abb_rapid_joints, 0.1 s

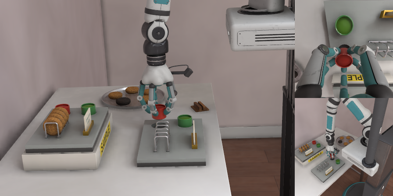R joints -23 37 133 1 10 -16, 389 139 80, 0 0 -100, 79 62 0, 41, tips 0 -28 147, 27 -9 146, 17 23 146, -17 23 146, -27 -9 146. Torso joints 856. Base. Camera 234 1607 617, 12 -94 -32, -99 -11 -6
MoveAbsJ [-22.7,36.7,132.7,0.6,10.4,-16.1], vmax, fine, tool0;
g_MoveTo 41.1;
Set_thumb [0.0,-28.4,146.7];
Set_index [26.9,-8.8,146.4];
Set_middle [17.0,22.9,146.4];
Set_ring [-16.7,23.4,146.4];
Set_little [-27.4,-8.7,146.0];
Set_torso [855.9];
Set_base [0.0,0.0,0.0];

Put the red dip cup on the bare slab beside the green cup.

MoveAbsJ [-22.7,37.0,132.5,0.9,10.3,-16.4], vmax, fine, tool0;
g_MoveTo 26.6;
Set_thumb [0.0,-15.4,140.6];
Set_index [9.9,-4.4,138.4];
Set_middle [7.5,8.2,138.4];
Set_ring [-5.2,9.2,138.4];
Set_little [-12.1,-4.3,138.7];
Set_base [-0.1,-0.1,0.0];
